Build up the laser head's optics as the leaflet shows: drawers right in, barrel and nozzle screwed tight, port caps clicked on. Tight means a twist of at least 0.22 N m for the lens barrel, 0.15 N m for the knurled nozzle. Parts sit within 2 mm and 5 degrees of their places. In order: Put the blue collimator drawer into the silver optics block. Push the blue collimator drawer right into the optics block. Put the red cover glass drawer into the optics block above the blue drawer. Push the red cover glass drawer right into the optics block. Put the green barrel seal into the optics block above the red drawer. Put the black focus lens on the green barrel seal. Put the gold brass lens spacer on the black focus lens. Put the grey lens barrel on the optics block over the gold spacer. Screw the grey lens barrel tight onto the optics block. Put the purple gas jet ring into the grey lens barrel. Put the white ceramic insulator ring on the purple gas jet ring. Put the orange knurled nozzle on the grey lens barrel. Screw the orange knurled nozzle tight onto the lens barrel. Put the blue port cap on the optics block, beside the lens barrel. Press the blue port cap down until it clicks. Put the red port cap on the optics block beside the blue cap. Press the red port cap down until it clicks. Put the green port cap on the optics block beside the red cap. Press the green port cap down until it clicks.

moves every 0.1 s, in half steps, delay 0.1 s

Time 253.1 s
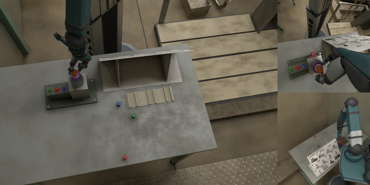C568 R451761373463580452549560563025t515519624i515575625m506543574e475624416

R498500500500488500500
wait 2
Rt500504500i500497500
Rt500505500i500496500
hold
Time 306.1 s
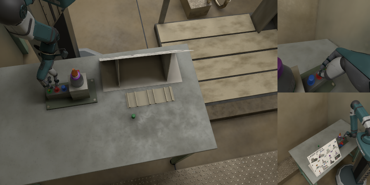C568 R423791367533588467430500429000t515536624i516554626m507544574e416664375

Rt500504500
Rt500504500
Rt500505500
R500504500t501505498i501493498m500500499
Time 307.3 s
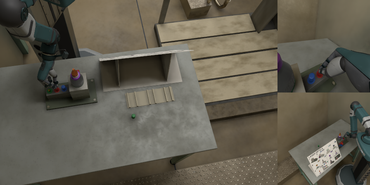C568 R423794368534588467430500429000t515542624i517550625m507544567e416667375

Rm500500497
Rt505523490i505474487m500500497
Rt505519492i504479490m500501498
Rt504514495i503484493m500501500
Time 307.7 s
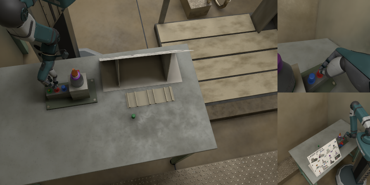C568 R423794367534588467430500429000t513542624i517549625m507544564e416667375

Rt503506499i501496499m500500503
Rt503510497i501492497m500499504
R500500500t503512496i502490496
Rt503507498i501495498m500500502
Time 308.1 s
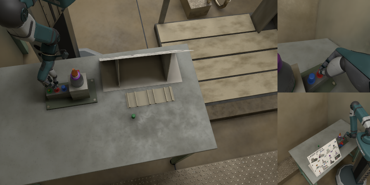C568 R423794367534588467430500429000t513540624i517549625m507544567e416667375

R500496498m500500502
R501482490t502499499i499505501m500500503
R505472476500496500500t501487500i498517501m500500505
R511470451502492502500t502485500i498523502m500500505
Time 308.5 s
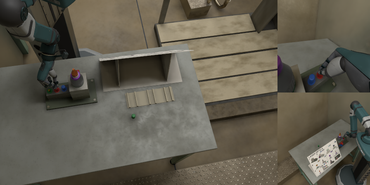C568 R423791366534588468430500428000t514538625i517550625m507544570e417662375

R521474422502486502500t501484500i499520500
R536482400501480504500i499512499
R551490390503478505500
R567498394503474505500
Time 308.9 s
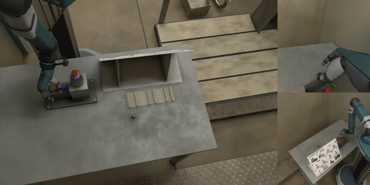C568 R429787348535590473439500421021t515522624i515572626m507544574e426653377

R582502404503472506500
R599506423503468508500
R615508443503466508500
R623508469501464508500
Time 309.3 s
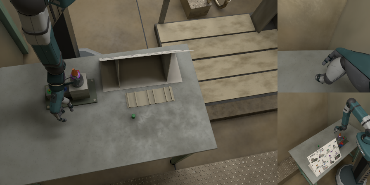C568 R448788329535592484459500409023t515520624i515573625m507544574e440654376

R629508489501464508500
R630510508503464508500
R630512522501462508500
R629512534501462508500
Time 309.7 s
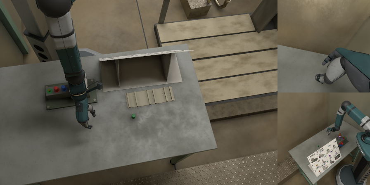C568 R475790327532595495485499401023t515520624i515573625m507544574e457656379

R624512539501464508500
R616516540501466508500
R602522538499470506500
R579532531499478504500
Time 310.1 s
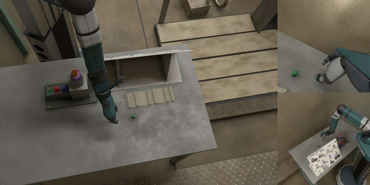C568 R500793336526597503512500401023t515520624i515573625m507544574e471659383

R556538522500486502500
R533534513500492500500
R515526506500496500500
R508516503
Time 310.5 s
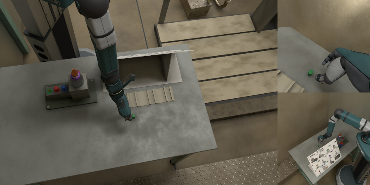C568 R510801339523597505522500402023t515520624i515573625m507544574e477666384

hold
hold
hold
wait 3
R506516501500498500500
